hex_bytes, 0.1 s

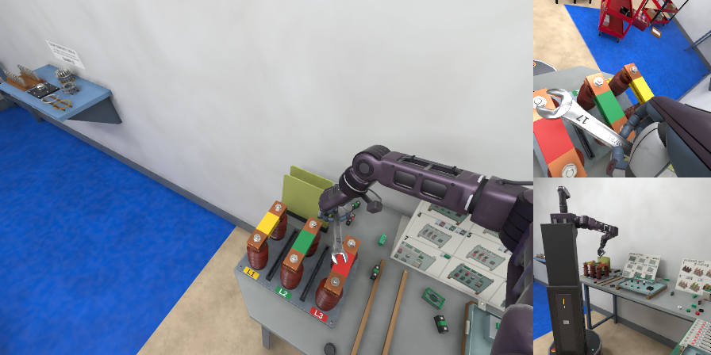R 177 575 356, 32 95 -8, -94 33 14, 5, tips 14 25 92, 16 48 90, 5 38 53, -9 36 48, -17 33 45. Base. Head -9 49. Camera 822, 0 75 66, 100 0 0

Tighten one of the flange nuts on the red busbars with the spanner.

800800800800800800FFF800800800800800800800800800800800800800800800800800800800800
